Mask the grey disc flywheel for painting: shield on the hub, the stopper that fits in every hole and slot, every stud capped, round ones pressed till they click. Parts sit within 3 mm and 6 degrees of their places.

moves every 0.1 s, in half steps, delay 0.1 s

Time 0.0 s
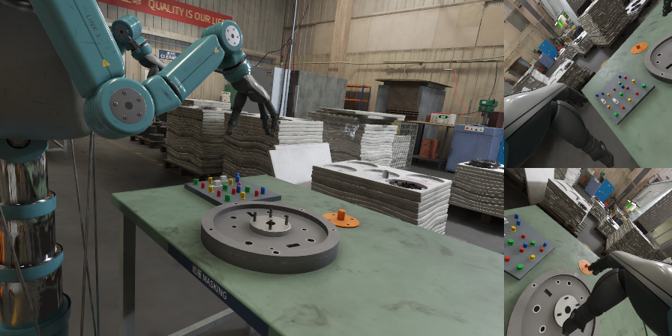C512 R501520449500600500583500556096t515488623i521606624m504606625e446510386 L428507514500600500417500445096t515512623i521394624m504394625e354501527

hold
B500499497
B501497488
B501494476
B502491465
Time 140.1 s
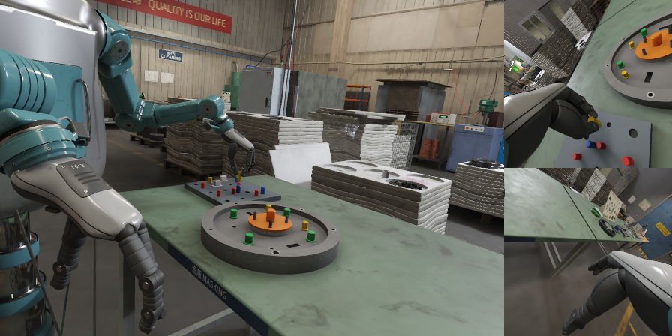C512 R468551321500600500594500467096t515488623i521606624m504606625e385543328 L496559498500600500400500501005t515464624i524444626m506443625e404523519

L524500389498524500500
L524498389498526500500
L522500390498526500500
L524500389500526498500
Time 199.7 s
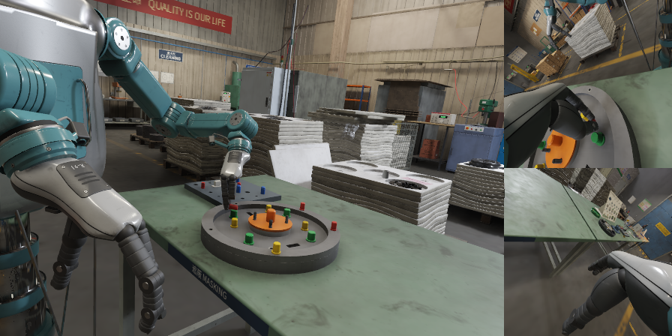C512 R468551322500600500594500467096t515488623i521606624m504606625e385543328 L491568449500600500502500600000t515462624i517444626m506456564e436523510

L514500553500460500500
L514500553500460500500
L514500553500462500500
L514502553500462500500
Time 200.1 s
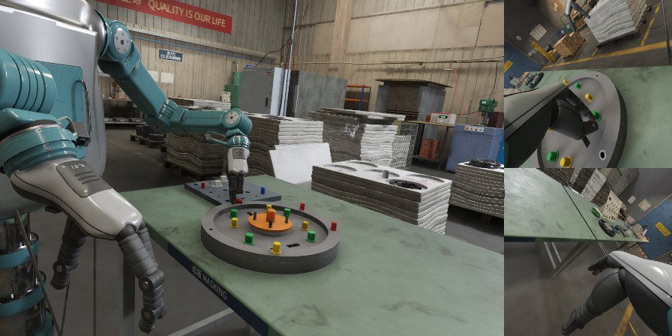C512 R468551321500600500594500467096t515488623i521606624m504606625e385543328 L494568460500600500474500597000t515462624i517444626m506455563e429521516

L514502553502462500500
L512500553502462500500
L514500551500462500500
L514500551500462500500
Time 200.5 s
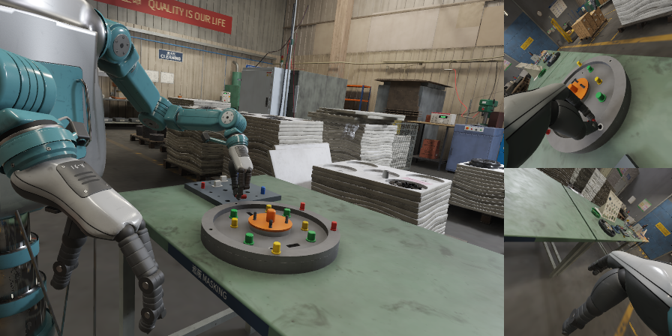C512 R468551321500600500594500467096t515488623i521606624m504606625e385543328 L497568471499600500449500586000t515462624i517444626m506455563e422519520

L514500551502462500500
L512500553502462500500
L512502553500462500500
L514500551500462500500
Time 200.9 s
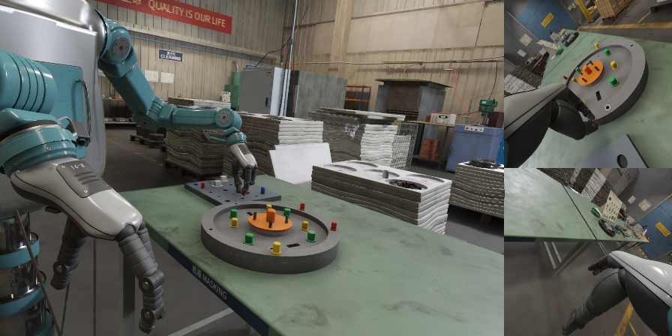C512 R468551321500600500594500467096t515488623i521606624m504606625e385543328 L499568481499600500428499569000t515462624i517444626m506455563e417520521

L514500551502462500500
L514500551502462500500
L514502553502462500500
L514500553500462500500
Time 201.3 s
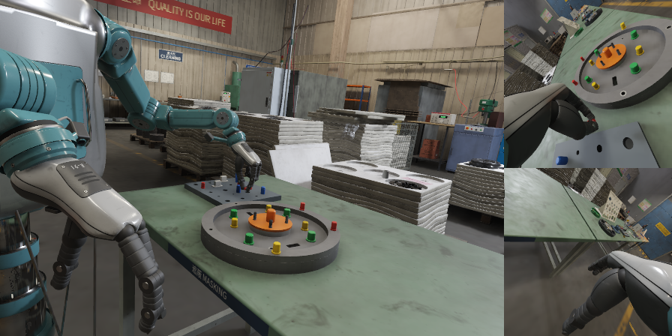C512 R468551321500600500594500467096t515488623i521606624m504606625e385543328 L502568492499600500411499547000t515462624i517444626m506455563e413521520

L514500553500462500500
L514500551502460500500
L514500551502460500500
L514500551500462500500
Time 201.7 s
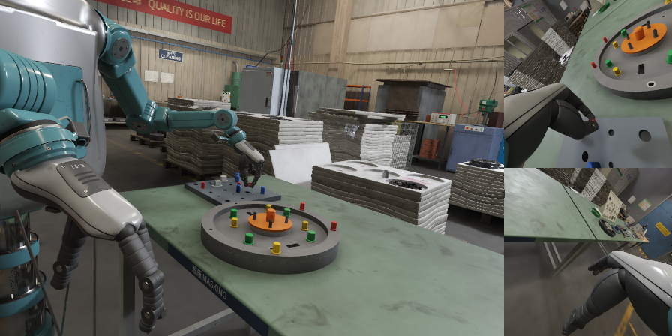C512 R468551321500600500594500467096t515488623i521606624m504606625e385543328 L505568503499600500402499520000t515462624i517444626m506455563e411523519

L514500553500462500500
L514500551502462500500t502491497i501510496
L514500551502462500500
L514500551502462500500
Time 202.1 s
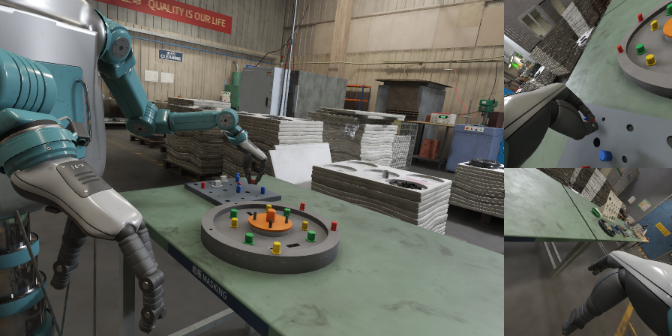C512 R468551321500600500594500467096t515488623i521606624m504606625e385543328 L508568514499600500400499493000t515462624i516444625m506455563e412525517

L514500553500462500500
L512502553500462500500
L512502551502462500500
L514512553502468500500
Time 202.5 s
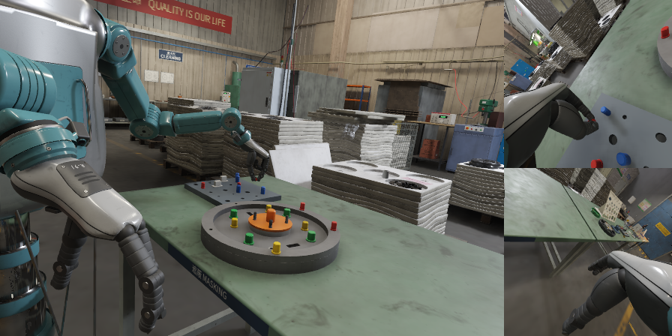C512 R468551321500600500594500467096t515488623i521606624m504606625e385543328 L510568525499600499406499466000t516462624i516444625m507455563e415527515

L516524554502478500500
L513536545500488500500
L506538523500494500500
L501534506
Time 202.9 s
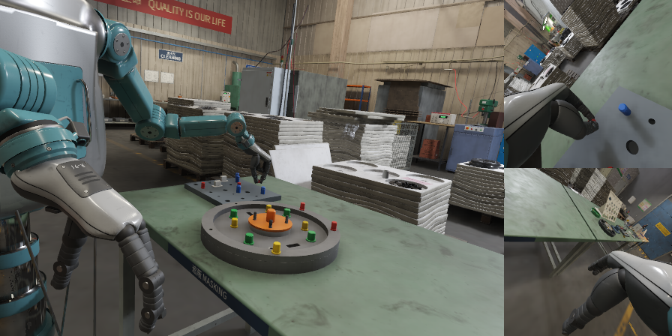C512 R468551322500600500594500467096t515488623i521606624m504606625e385543328 L513573534499600499412499453000t516462624i516444625m507455563e420527513

L500522500
L500512500
L500504500
hold
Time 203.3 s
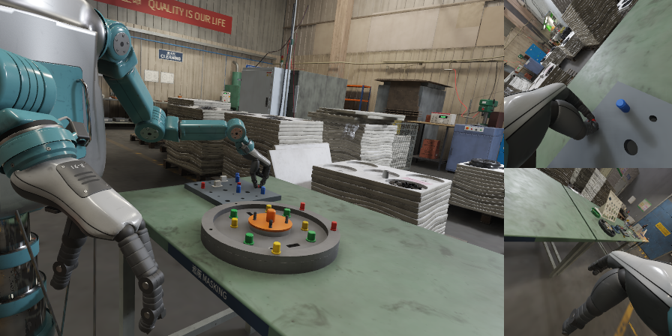C512 R468551321500600500594500467096t515488623i521606624m504606625e385543328 L513577535500600500412499452000t516463624i516445625m507455563e420528512

hold
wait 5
L500482500
L500460500
L500446500
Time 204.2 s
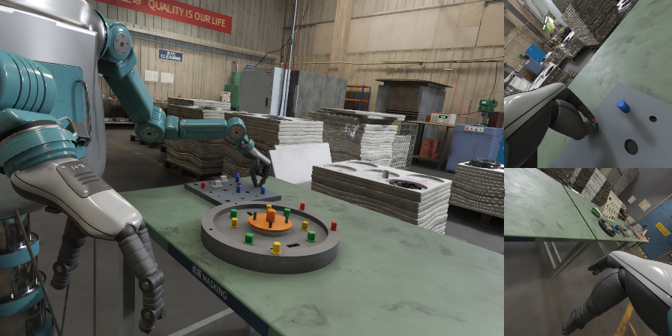C512 R468551321500600500594500467096t515488623i521606624m504606625e385543328 L513575535499600500412499452000t516463624i516445625m507455563e420528512

L500446500
L500446500
L500446500
L500448500
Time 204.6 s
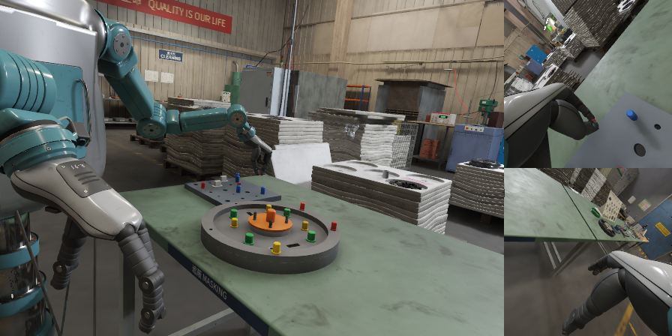C512 R468551321500600500594500467096t515488623i521606624m504606625e385543328 L513564535500600500412499452000t516463624i516445625m507455563e420525515

L500448500
L500448500
L500448500
L500446500t500491498
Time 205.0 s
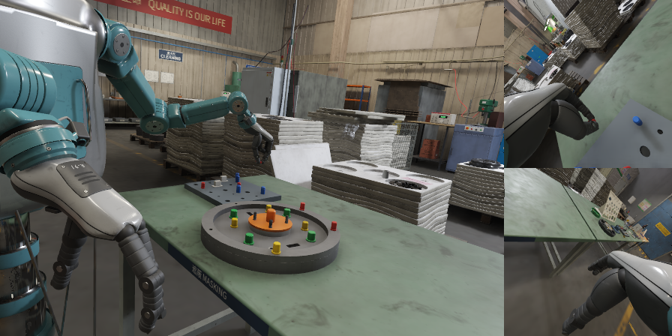C512 R468551321500600500594500467096t515488623i521606624m504606625e385543328 L513553535499600500412499452000t516463624i516445625m507455563e421522517

L500450500500502500500
L500468500500512500500
L500488500500522500500
L500500500500526500500
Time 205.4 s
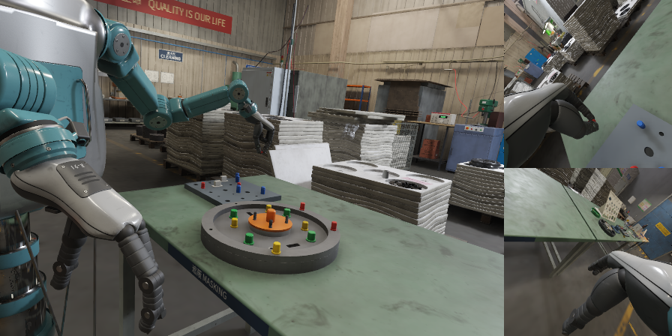C512 R468551321500600500594500467096t515488623i521606624m504606625e385543328 L513544535499600500410499457000t515463624i516445625m507455563e423519520

L500502500500524498500
L500500500500516498500
L500500500
hold
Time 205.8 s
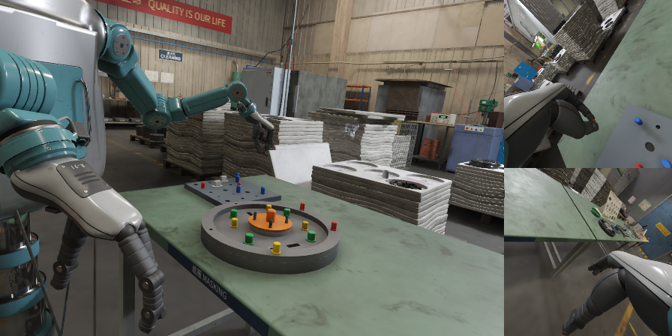C512 R468551321500600500594500467096t515488623i521606624m504606625e385543328 L513545535500600500405500470000t515463624i516445625m507455563e421518521

hold
Lt501490497
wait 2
L499510518500496502500
L498522541500490502500
L498536565500482500500
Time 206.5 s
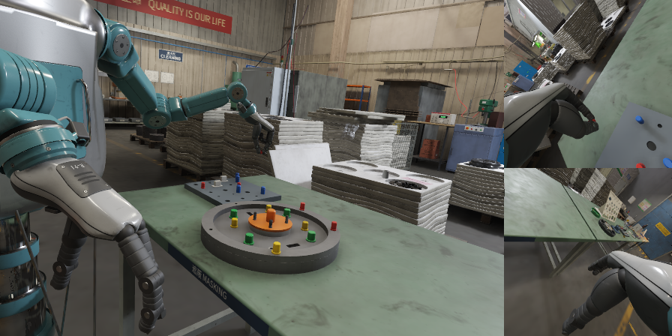C512 R468551321500600500594500467096t515488623i521606624m504606625e385543328 L513546537499600500405499468000t515463624i516445625m507455563e421518521

L496544580500476500500
L495548586500472500500
L496546583502472500500
L496538569502478500500
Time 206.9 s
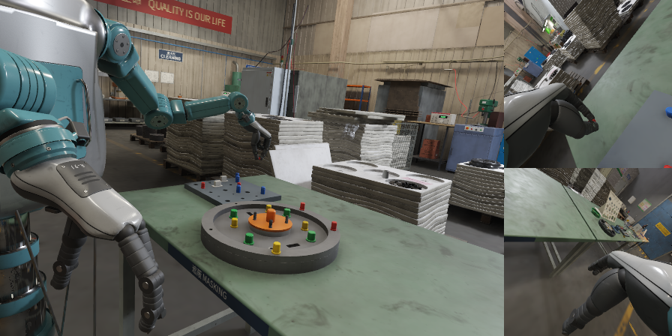C512 R468551321500600500594500467096t515488623i521606624m504606625e385543328 L512555553499600499412499453000t515463624i516445625m507455563e423518520

L497526549502486500500
L498518527
L499514508
hold
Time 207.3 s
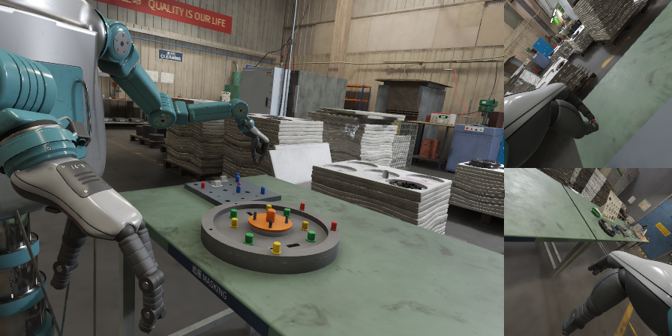C512 R468551321500600500594500467096t515488623i521606624m504606625e385543328 L511560562499600500416499445000t515463624i516445625m507455563e425517520

hold
hold
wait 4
L500480500
L500458500
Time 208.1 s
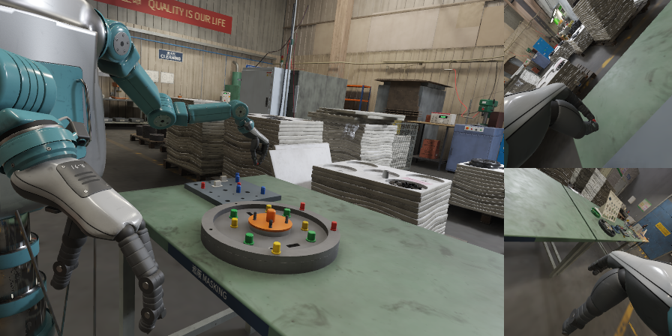C512 R468551321500600500594500467096t515488623i521606624m504606625e385543328 L512561562500600500416500445000t515463624i516445625m507455563e425518520

L500446502
L500448500
L500448500
L500452500
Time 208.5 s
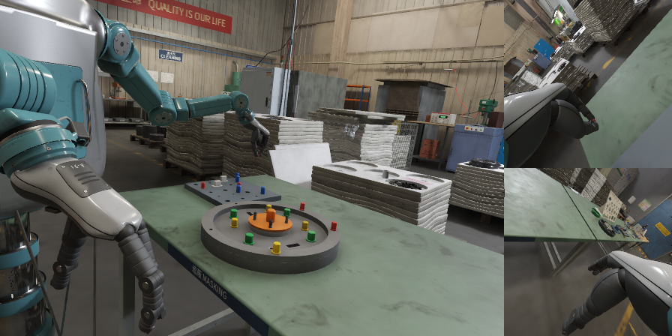C512 R468551321500600500594500467096t515488623i521606624m504606625e385543328 L512551562500600500416500445000t515463624i516445625m507455563e425515522

L500468500
Lt501489496i501508497
hold
hold
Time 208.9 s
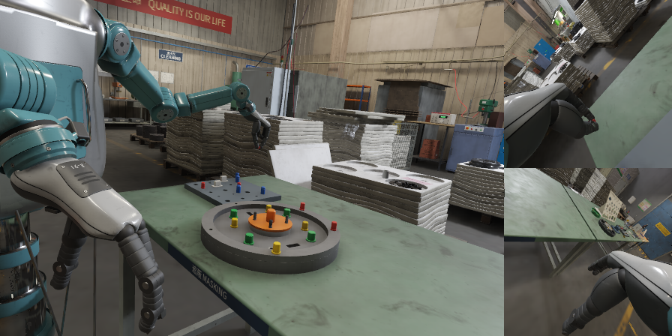C512 R468551321500600500594500467096t515488623i521606624m504606625e385543328 L511545562500600500416500445000t515463624i516444625m507455563e426513523

L500482500
L500464500
L500456500
L502462500
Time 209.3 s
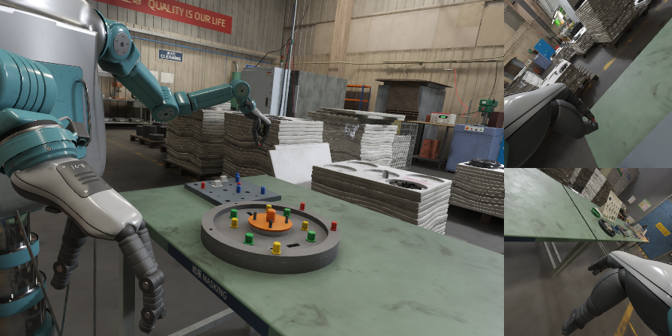C512 R468551321500600500594500467096t515488623i521606624m504606625e385543328 L511541562500600500416500445000t515461624i516443625m507455563e426512524

L502476500
hold
hold
hold
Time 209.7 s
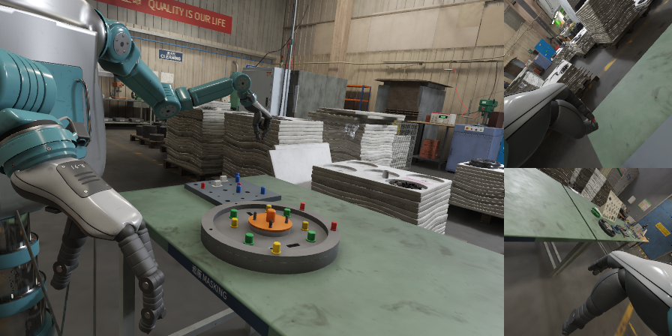C512 R468551321500600500594500467096t515488623i521606624m504606625e385543328 L512536562500600500416500445000t515461624i516443625m507455563e427510525

L500514486
L502532471500502500500
L501552453500504500500t501491497i502510496
L503562441500506500500
